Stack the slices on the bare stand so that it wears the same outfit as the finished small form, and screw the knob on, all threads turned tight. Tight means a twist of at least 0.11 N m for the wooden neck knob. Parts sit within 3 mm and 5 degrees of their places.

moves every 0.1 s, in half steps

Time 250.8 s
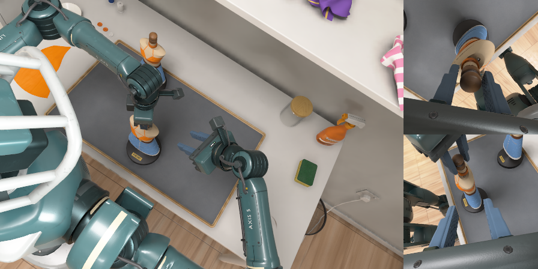C566 R526682318447571546566500575038e560654217 L497700336500600500510500401035e435654379

L500500500500390500500
L500500500500388500500e503506500
L500500500500388500500
L500500500500390500500
L500500500500390500500
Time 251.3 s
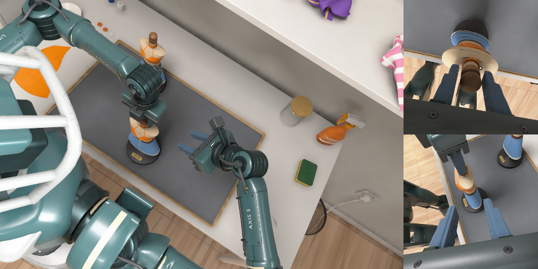C566 R526682318447571546566500575038e560654217 L497700336500600500590500456035e435654379

L500500500500390500500
L500500500501388502500
L501500502501388502500
L500500500500398500500
L500500500500436500500
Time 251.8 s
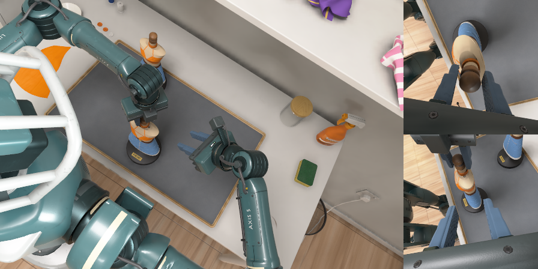C566 R526682318447571546566500575038e560654217 L497700336500600500585500552035e435653379

L500500500500476500500
hold
hold
L500500500500500500495
hold
